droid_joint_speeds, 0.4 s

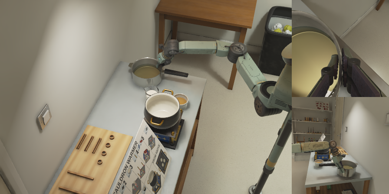R joints 47 101 -92 77 -102 74 66, 934 -126 69, 44 -18 -88, -52 -85 -9, 6. Torso joints 609. Base. Camera 147 1339 1506, 36 -59 -72, -86 -51 -1

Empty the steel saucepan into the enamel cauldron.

[0.00, 0.05, 0.04, -0.02, 0.05, 0.05, -0.03, 1.00, 0.001, 0.000, 0.000, 0.000]
